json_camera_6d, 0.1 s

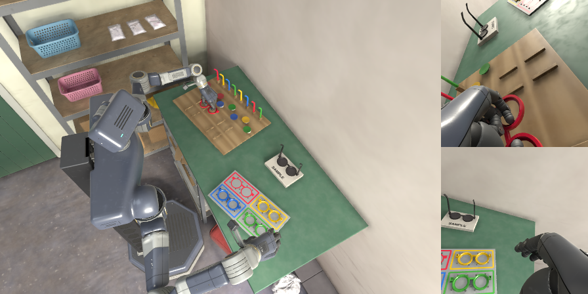R 127 313 952, -10 20 98, 95 -28 15, 96, tips 15 -12 123, 21 106 124, 4 106 125, -13 107 122, -28 104 102. L -70 -232 1622, 0 55 83, -72 -58 38, 13, tips 17 -27 107, 17 -66 108, 6 -43 69, -10 -41 61, -21 -40 55. Base. Camera 1274, 0 -55 -83
{"right": {"position": [0.127, 0.313, 0.952], "rotation": [-0.307, -0.939, 0.158, 0.947, -0.284, 0.150], "gripper": 0.096, "thumb": [0.015, -0.012, 0.123], "index": [0.021, 0.106, 0.124], "middle": [0.004, 0.106, 0.125], "ring": [-0.013, 0.107, 0.122], "little": [-0.028, 0.104, 0.102]}, "left": {"position": [-0.070, -0.232, 1.622], "rotation": [-0.694, 0.599, -0.399, -0.720, -0.581, 0.381], "gripper": 0.013, "thumb": [0.017, -0.027, 0.107], "index": [0.017, -0.066, 0.108], "middle": [0.006, -0.043, 0.069], "ring": [-0.010, -0.041, 0.061], "little": [-0.021, -0.040, 0.055]}, "base": [0.000, 0.000, 0.000]}

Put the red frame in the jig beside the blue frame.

{"right": {"position": [0.127, 0.313, 0.952], "rotation": [-0.307, -0.939, 0.158, 0.947, -0.284, 0.150], "gripper": 0.096, "thumb": [0.015, -0.012, 0.123], "index": [0.021, 0.106, 0.124], "middle": [0.004, 0.106, 0.125], "ring": [-0.013, 0.107, 0.122], "little": [-0.028, 0.104, 0.102]}, "left": {"position": [-0.052, -0.190, 1.595], "rotation": [-0.694, 0.599, -0.399, -0.720, -0.578, 0.384], "gripper": 0.010, "thumb": [0.017, -0.029, 0.106], "index": [0.018, -0.063, 0.107], "middle": [0.006, -0.043, 0.069], "ring": [-0.010, -0.041, 0.061], "little": [-0.020, -0.040, 0.055]}, "base": [0.000, 0.000, 0.000]}
